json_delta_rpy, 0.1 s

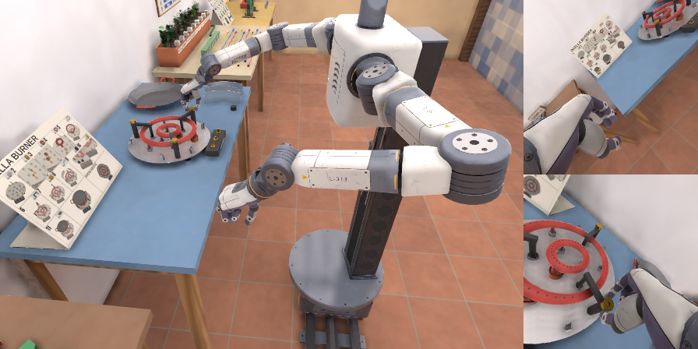R 660 -388 114, 0 0 -100, 99 -14 0, 14, tips 16 26 124, 15 66 125, 6 45 69, -10 42 61, -22 41 55. L 420 410 223, 0 -1 -100, -94 34 0, 25, tips 15 -27 124, 24 -67 126, 7 -67 126, -10 -40 66, -21 -40 60. Base. Camera 380 981 819, -2 -78 -63, -100 3 -1

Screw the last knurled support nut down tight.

{"right": {"grip": 0.16, "thumb": {"thumb_x": -5.6, "thumb_y": 1.6, "thumb_z": 0.0}, "index": {"index_x": 5.5, "index_y": -1.4, "index_z": 0.0}}}
